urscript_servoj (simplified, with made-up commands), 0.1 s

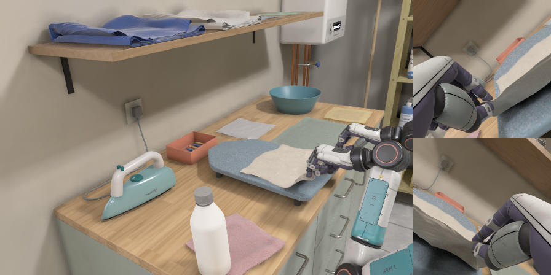R joints 37 28 -24 125 -157 61 -154, 586 -70 974, 55 32 -77, 73 26 63, 0, tips 15 45 122, 20 54 121, 2 48 123, -13 48 120, -28 51 106. L joints 37 7 -35 134 -37 -110 28, 515 123 975, 47 28 -84, -80 -28 -54, 0, tips 19 -46 121, 24 -58 122, 6 -48 123, -8 -29 64, -17 -31 56. Torso joints 309. Camera -94 780 1459, 82 -43 -39, -48 -87 -5
right: servoj([0.6447, 0.4804, -0.4133, 2.1873, -2.7337, 1.0717, -2.6915])
right: rq_move(255)
right: set_thumb([0.015, 0.045, 0.122])
right: set_index([0.020, 0.054, 0.121])
right: set_middle([0.002, 0.048, 0.123])
right: set_ring([-0.013, 0.048, 0.120])
right: set_little([-0.028, 0.051, 0.106])
left: servoj([0.6530, 0.1170, -0.6096, 2.3412, -0.6439, -1.9114, 0.4899])
left: rq_move(255)
left: set_thumb([0.019, -0.046, 0.121])
left: set_index([0.024, -0.058, 0.122])
left: set_middle([0.006, -0.048, 0.123])
left: set_ring([-0.008, -0.029, 0.064])
left: set_little([-0.017, -0.031, 0.056])
set_torso([0.309])

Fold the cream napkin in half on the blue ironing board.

right: servoj([0.8034, 0.5012, -0.5090, 2.0839, -2.7044, 1.0995, -2.6396])
right: set_thumb([0.018, 0.067, 0.109])
right: set_index([0.020, 0.039, 0.115])
right: set_middle([0.005, 0.040, 0.119])
right: set_ring([-0.013, 0.049, 0.120])
right: set_little([-0.028, 0.051, 0.107])
left: servoj([0.7410, 0.0792, -0.5074, 2.2468, -0.5411, -1.9276, 0.4495])
left: set_thumb([0.019, -0.066, 0.110])
left: set_index([0.022, -0.052, 0.120])
left: set_middle([0.004, -0.035, 0.116])
left: set_ring([-0.009, -0.029, 0.063])
left: set_little([-0.017, -0.031, 0.057])
